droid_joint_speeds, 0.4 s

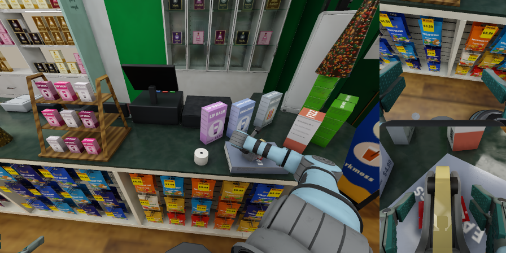R joints -7 69 99 17 -98 -79, 279 -658 89, -6 -78 -62, -100 8 0, 90. L joints 20 28 94 61 -69 -34, 527 233 72, 62 -53 -58, -62 -78 5, 120. Torso joints 428. Camera 88 -57 596, 63 -52 -58, -64 -77 0

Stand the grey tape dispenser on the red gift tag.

[0.01, 0.49, 0.40, 0.50, -0.25, 0.20, 0.25, 0.00, 0.00, 0.00, 0.00, 0.00, 0.00, 0.00, 0.000]
